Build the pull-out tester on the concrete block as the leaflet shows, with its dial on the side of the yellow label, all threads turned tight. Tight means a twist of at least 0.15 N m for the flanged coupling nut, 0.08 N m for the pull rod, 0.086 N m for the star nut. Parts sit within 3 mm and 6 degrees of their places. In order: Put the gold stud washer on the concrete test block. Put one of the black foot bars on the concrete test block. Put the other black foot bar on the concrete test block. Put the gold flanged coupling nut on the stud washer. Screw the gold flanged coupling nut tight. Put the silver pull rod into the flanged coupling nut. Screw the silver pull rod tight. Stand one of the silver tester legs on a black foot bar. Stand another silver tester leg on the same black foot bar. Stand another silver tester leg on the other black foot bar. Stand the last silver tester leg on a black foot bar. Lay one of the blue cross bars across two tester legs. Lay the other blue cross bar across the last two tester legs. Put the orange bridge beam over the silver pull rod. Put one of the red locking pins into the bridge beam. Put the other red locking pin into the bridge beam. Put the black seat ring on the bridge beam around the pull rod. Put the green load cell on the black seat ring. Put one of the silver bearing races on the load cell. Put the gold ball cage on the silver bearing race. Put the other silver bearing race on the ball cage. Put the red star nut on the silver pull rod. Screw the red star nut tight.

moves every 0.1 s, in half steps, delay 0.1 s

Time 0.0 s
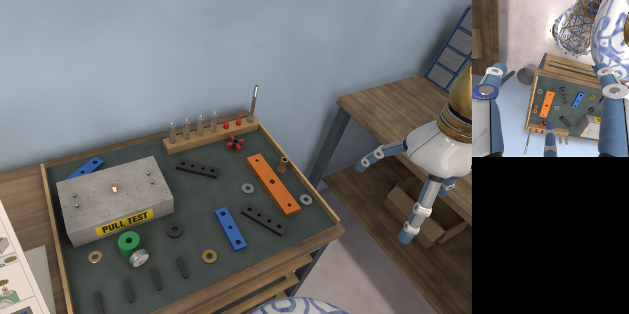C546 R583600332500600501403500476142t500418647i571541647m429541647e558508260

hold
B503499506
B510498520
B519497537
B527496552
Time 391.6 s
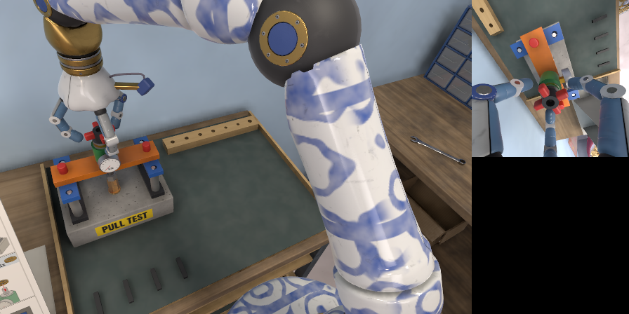C546 R450608357500600499481499402062t500461641i534519641m466519641e520531319

R500500500502398501500
R501500498500436500500
R500500500500476500500
hold
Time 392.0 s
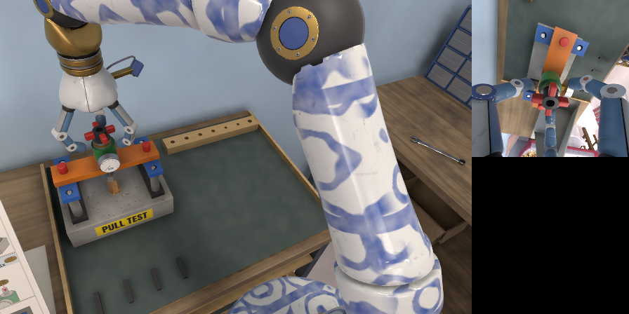C546 R450608357500600500530500404062t500461641i534519641m466519641e521532321

hold
Rt500502498i497499497m502499497
R500498500500502500500t500505494i495498494m504498494
R500498500500504500500i496498494m504498494
R500500500500504500500i496498495m504498495
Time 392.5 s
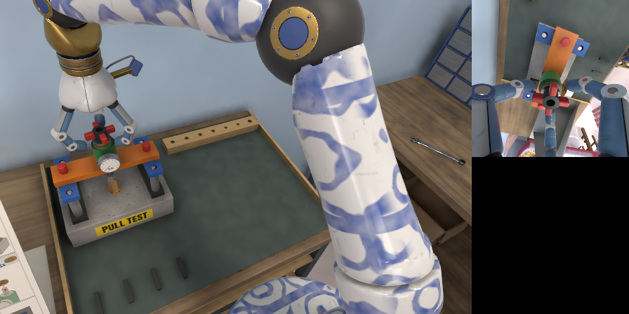C546 R450608357500600500529500404053t500465636i529517636m470517636e521532321

R500500500500506500500t500501499i496498497m504497497
R503500499500510500500t500501499i496498498m500500501
R502498501500520500500t500502498i497498499m499500501
R500498500500536500500t500503499i495497500
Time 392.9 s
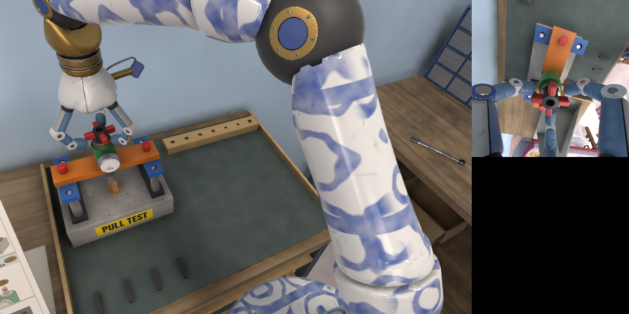C546 R450608357500600500520500402048t500467634i525515633m470517635e521531320

R500500500500566500500t500504499
R500500500500592500500i496497500
R500500500500606500500t500503500i495497500
R500500500500608500500i495497500
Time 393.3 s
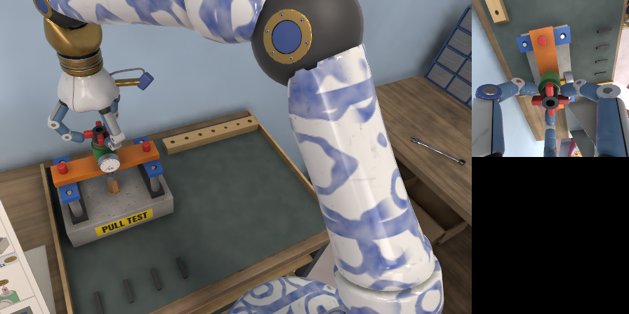C546 R450608357499600500470500405043t500471633i522512633m470517635e520531318

R500500500500608500500t500503500i495498500
R500500500500608500500t500506500i494498499
R500500500498608499500i494498499m501500500
R500500500498608499500i498500499
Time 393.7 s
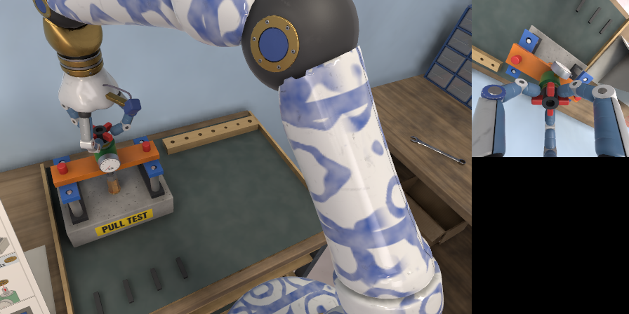C546 R450608357499600500407499464036t500476633i518509634m470517635e517529314

R500500500500608500500t500503500
R500500500501608498500t500498500i498500499
R502500501501608498500t500501498i493497496m506497498
R501500503500604500500t500504497i489495494m510494496
